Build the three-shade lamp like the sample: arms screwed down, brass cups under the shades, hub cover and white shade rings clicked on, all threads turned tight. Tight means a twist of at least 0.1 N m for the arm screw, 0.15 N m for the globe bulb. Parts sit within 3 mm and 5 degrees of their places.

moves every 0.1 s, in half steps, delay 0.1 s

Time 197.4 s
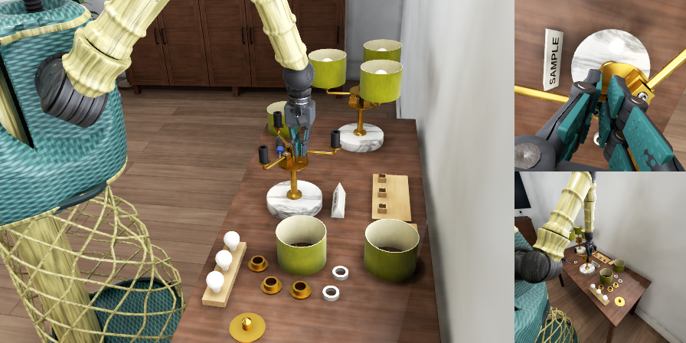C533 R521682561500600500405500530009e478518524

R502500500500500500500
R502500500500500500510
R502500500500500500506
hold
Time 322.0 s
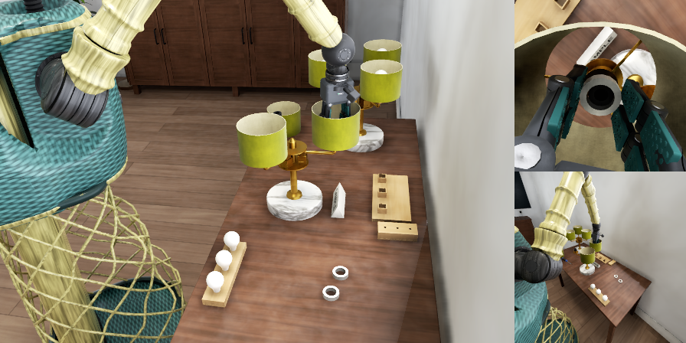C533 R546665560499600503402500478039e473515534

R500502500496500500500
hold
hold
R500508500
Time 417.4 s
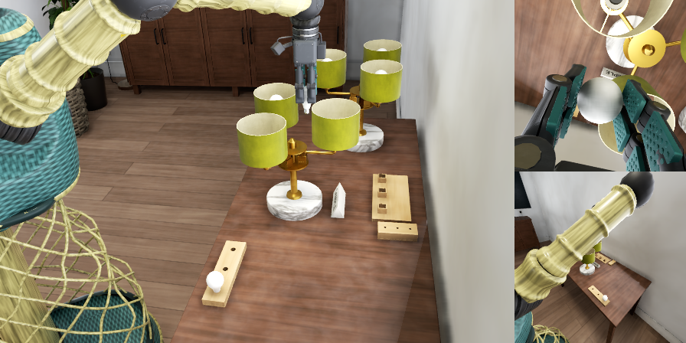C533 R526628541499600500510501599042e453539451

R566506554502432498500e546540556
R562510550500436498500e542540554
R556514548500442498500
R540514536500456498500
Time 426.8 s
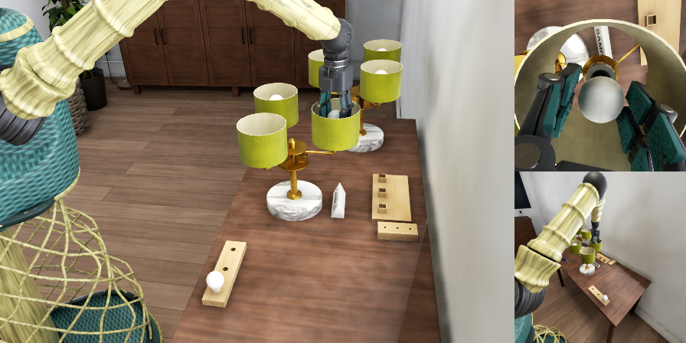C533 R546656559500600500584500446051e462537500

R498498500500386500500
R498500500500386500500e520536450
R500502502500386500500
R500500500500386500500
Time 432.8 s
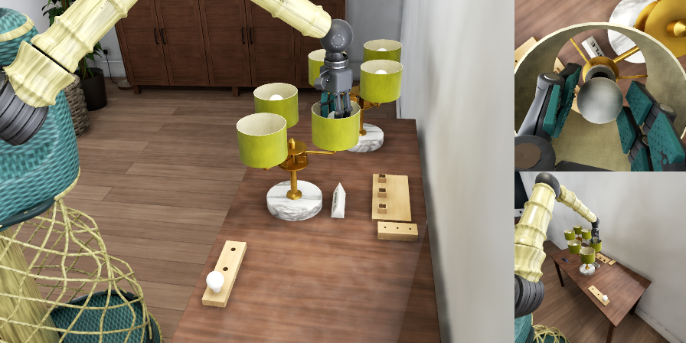C533 R545658560500600500446500584051e442538560

R500498500502388500500
R500498500502386502500
R500498500500384502500
R498500502500384502500
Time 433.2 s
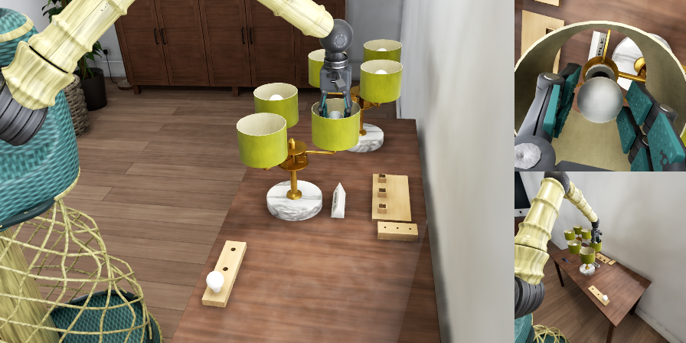C533 R546657560500600500401500516051e447532545

R498500502500386500500
R500498500500384500500
R500498500500384502500
R498500500500386502500
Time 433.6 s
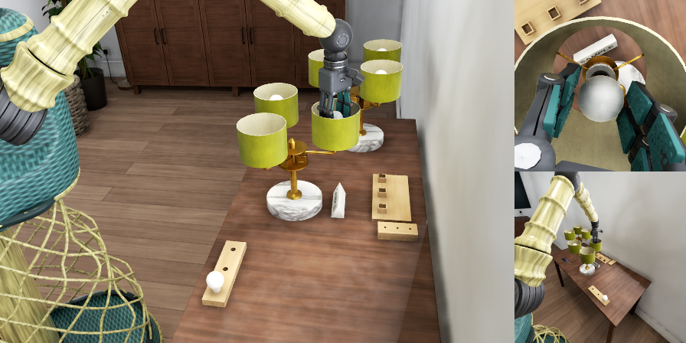C533 R545657560500600500424500435051e451530531

R498500500500386500500
R498500500502384500500e526510422
R500500500502384502500
R500500500500386502500
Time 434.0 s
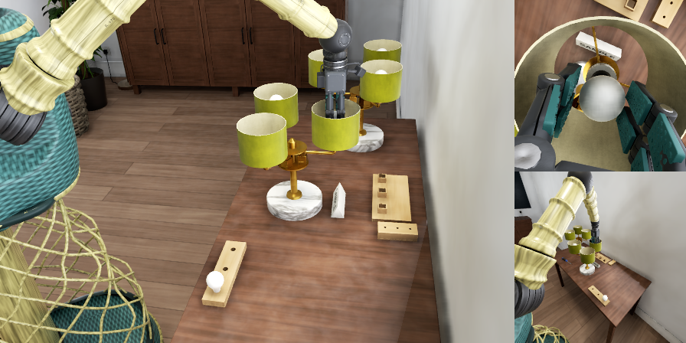C533 R545657560500600500500500400051e456531516

R500500502500386500500
R498498502500384500500e522526432
R496498500500384500500
R498500500500386500500
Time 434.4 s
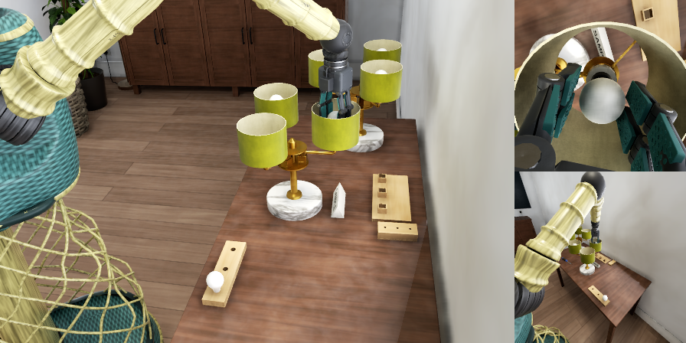C533 R545657560500600500576500435051e461536501

R500500500500386502500
R500500502500384502500
R498500502502384500500e520538446
R498500500502384500500
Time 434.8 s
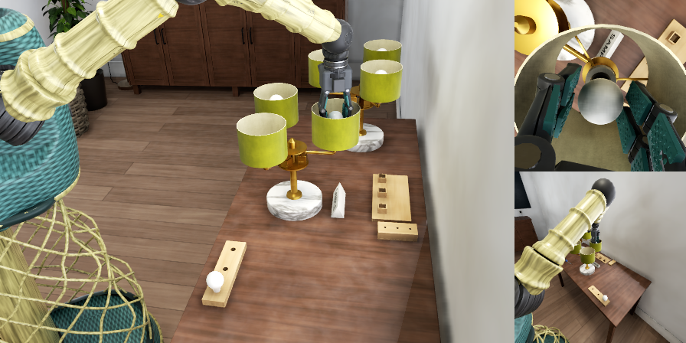C533 R546657560500600500599500516051e465543490

R500500498500388500500
R500500500500390500500
R498500504500390500500e514538464
R498498502500390500500
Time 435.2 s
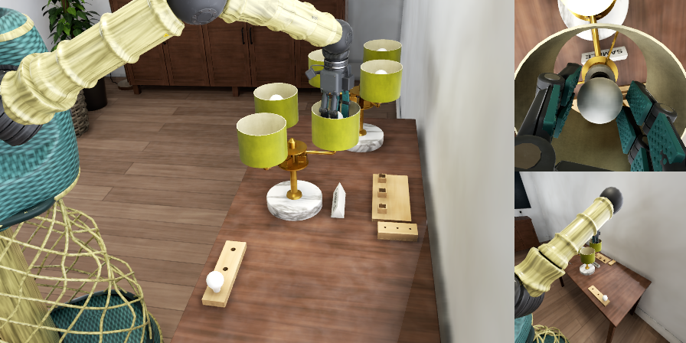C533 R546657559500600500554500584051e468550481

R498498498500390500500
R498500500500390500500
R498500502500406502500
R498500502500430502489e508526484
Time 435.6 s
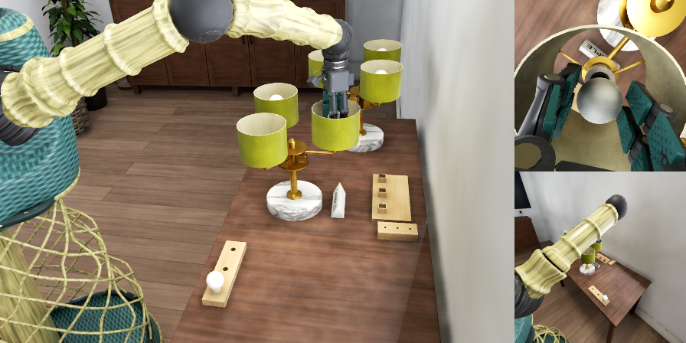C533 R546656559500600500476500597051e471557475

R500500502500460500500
R500500500500484500500
hold
hold
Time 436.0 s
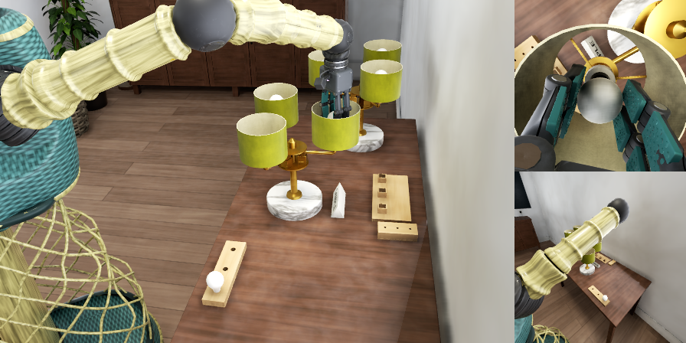C533 R546656559500600500452500587042e472560473

R498500502500514500497
R498500502500534500500
R498500502500562500500
R498500504500588500500
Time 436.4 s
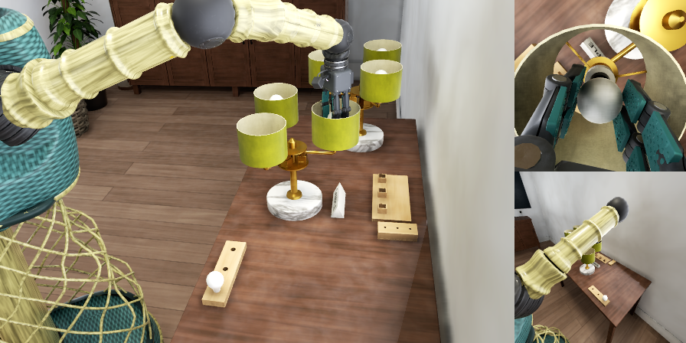C533 R546656559500600500467500595042e471559473

R498500502500606498500e492474520
R498500502500610498500
R498500502500610500500
R498500502500612500500
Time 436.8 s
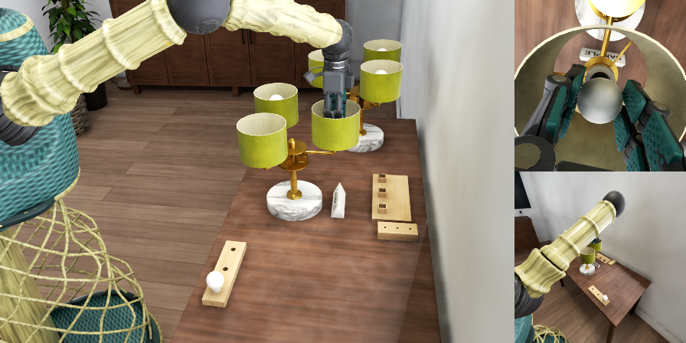C533 R546657559500600500542500591042e470554478

R498500502500612500500e488468534
R498500502500614500500
R498500500498616500500
R498500500498616500500e486468546
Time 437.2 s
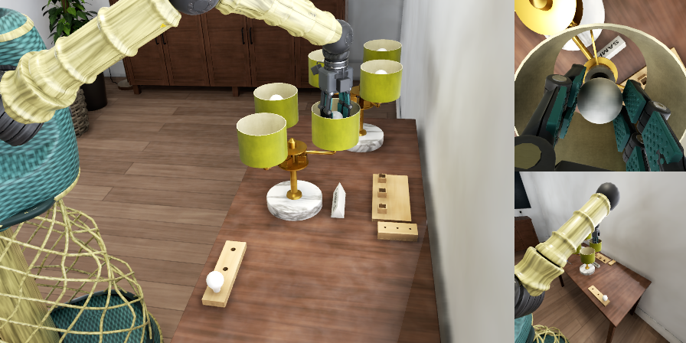C533 R546657559500600501596500528042e467546485

R498500500498616500500
R496500500500616500500
R496500500498616500500
R496500500498616500500e480472560
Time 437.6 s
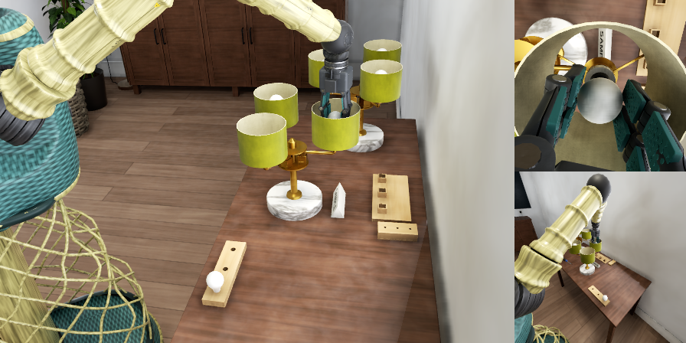C533 R546657559500600501584500445042e463539495

R496500502498616500500
R496500500500614500500
R496500502498614500500
R496500502498616500500
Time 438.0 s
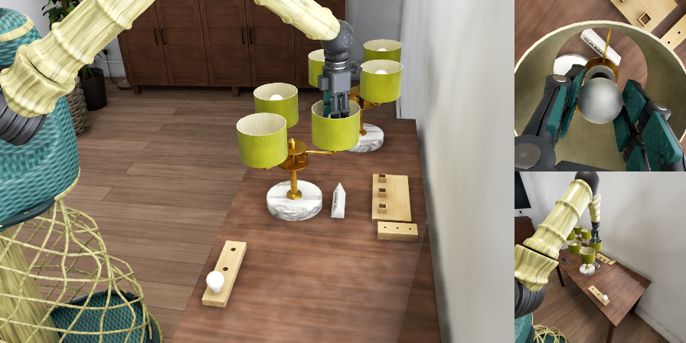C533 R546657560500600501513501401042e459534508

R496500502498616500500e478488570
R496500502498616500500
R496500502498616500500
R496500502498616500500
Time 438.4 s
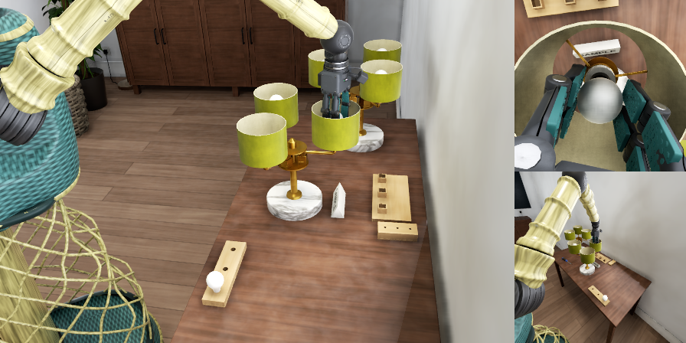C533 R546657560500600501432501426042e454531523

R496500502498616500500
R496500502500616500500
R498500504500616500500e478512570
R498500504498616500500
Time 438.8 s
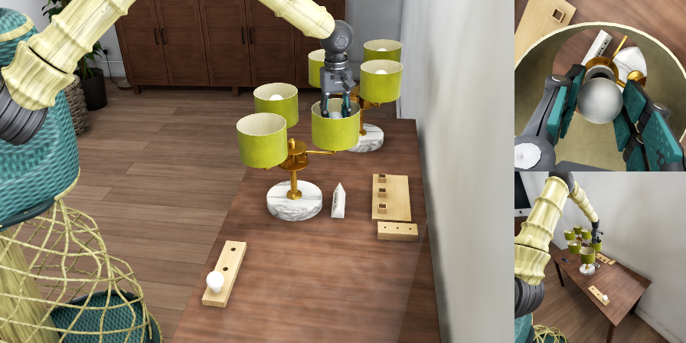C533 R545658560500600501400500504042e449531539

R498500502498616500500
R498500502498614500500
R500500502498604498500
R498500502500580498500
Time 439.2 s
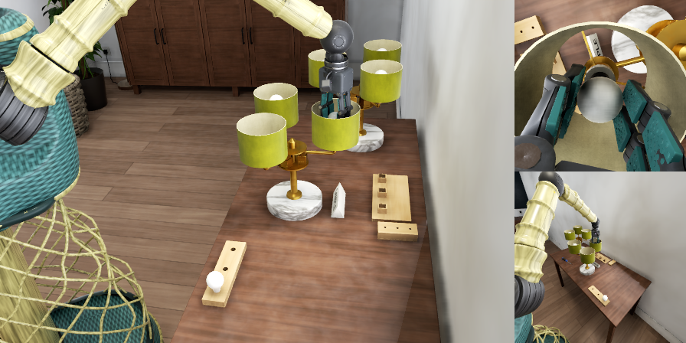C533 R545658560499600500437499577043e444535554

R498500502500554498500
R498500502500528500500
hold
hold
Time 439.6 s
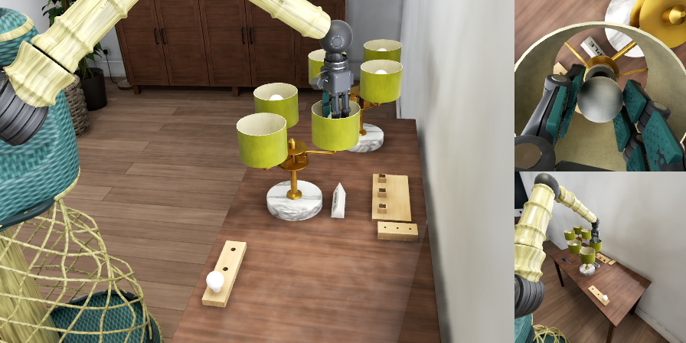C533 R545658560500600500465500594042e442538561

R498500500500500500509
hold
hold
hold
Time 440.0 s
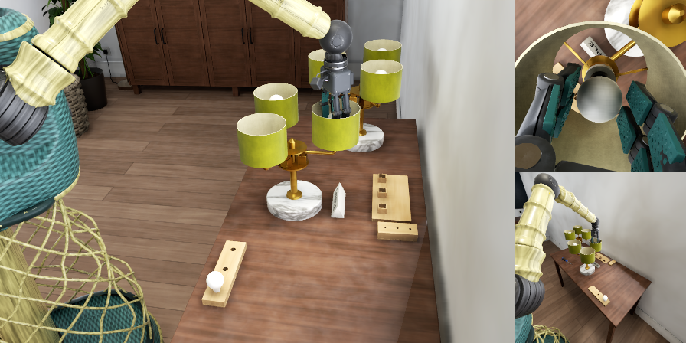C533 R545658560500600500465500594051e442539561

hold
R500500500500484500500
R500500500500462502500e510488472
R500500500500432502500
R500498500500406500500
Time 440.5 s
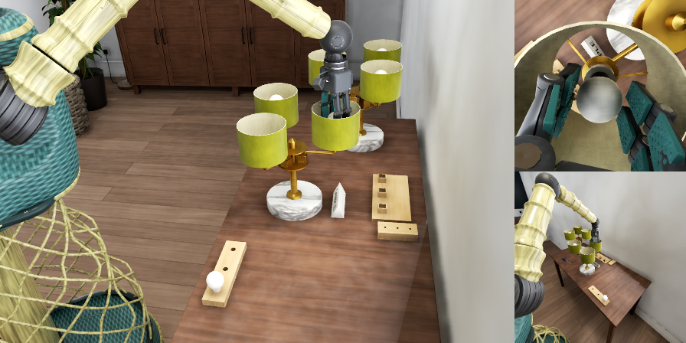C533 R545658560500600500453500588051e443538559

R498498500500412500500
R498498500500436500487
R500500502500464500500
hold
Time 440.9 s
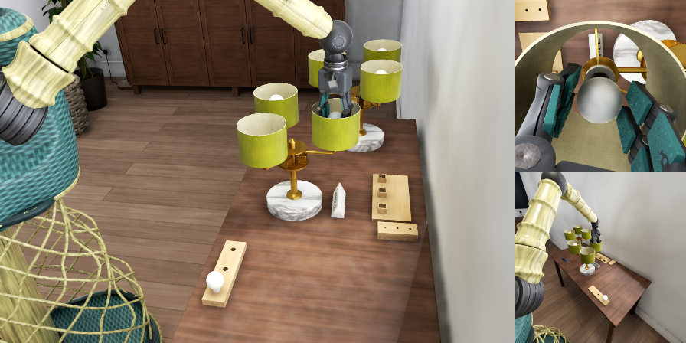C533 R545658560500600500412500547047e446534549

R498500502
R498500502500502500500
R498500502500516500495
R498500502500538500500
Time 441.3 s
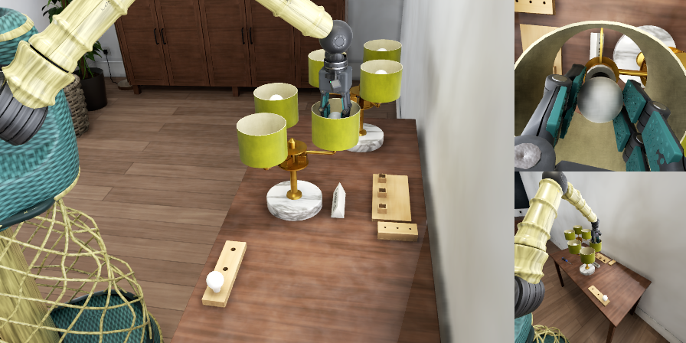C533 R545658560500600500409500542042e446533548

R498500502500570500500
R498500502500598500500
R498500502500594500500
R498500502500570498500
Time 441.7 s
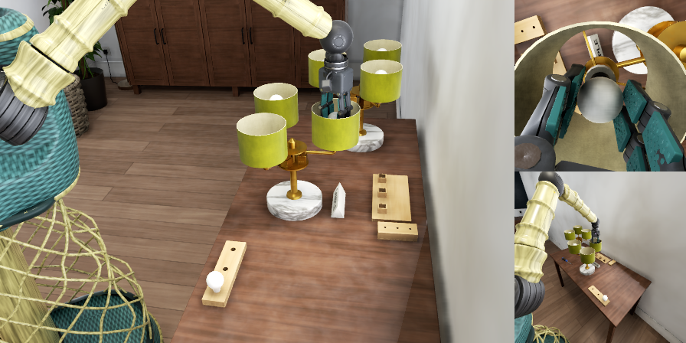C533 R545658560500600500436500577043e444536556

R498500502500542498500
hold
hold
R500500502500504500510
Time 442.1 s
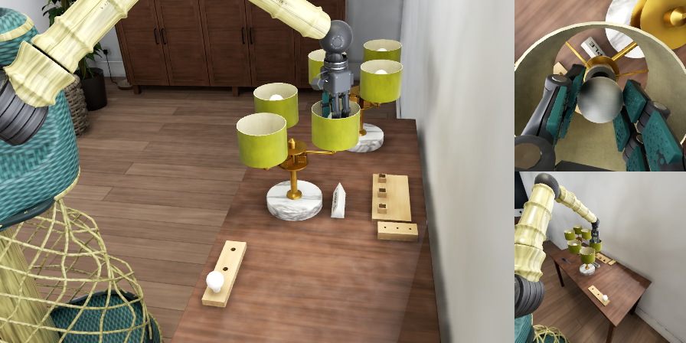C533 R545658560500600500463500593042e442538561

R498500502500504500509
hold
hold
R500498500
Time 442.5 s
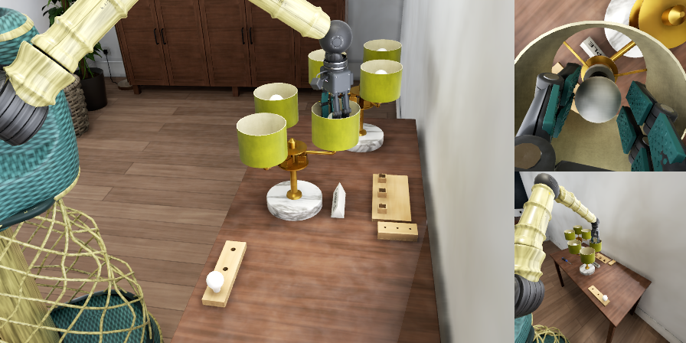C533 R545658560500600500465500593052e442539561

R500486500
R500468500
R498442498
R496422496500496500500
